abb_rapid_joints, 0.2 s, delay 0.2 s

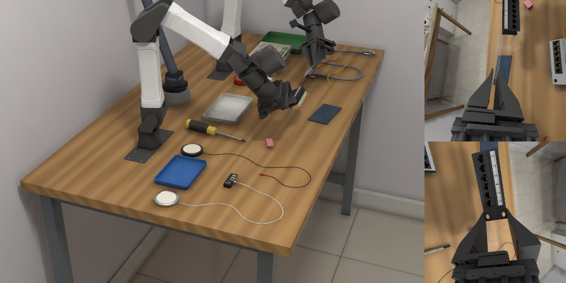R joints 15 -2 123 22 75 102, 419 -111 117, 49 41 -77, 84 3 54, 43. L joints 8 6 115 21 52 90, 437 108 151, 40 -68 -62, -77 11 -62, 9. Camera 860 -1698 929, -34 80 -50, 92 39 -2
T_ROB_R: MoveAbsJ [15.5,-1.6,122.9,21.8,74.8,101.8], vmax, fine, tool0;
T_ROB_R: g_MoveTo 43.4;
T_ROB_L: MoveAbsJ [7.7,5.6,115.4,20.6,52.0,89.7], vmax, fine, tool0;
T_ROB_L: g_MoveTo 8.9;

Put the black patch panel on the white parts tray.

T_ROB_R: g_MoveTo 33.4;
T_ROB_L: MoveAbsJ [9.6,4.7,120.5,14.1,53.3,96.7], vmax, fine, tool0;
T_ROB_L: g_MoveTo 0.0;
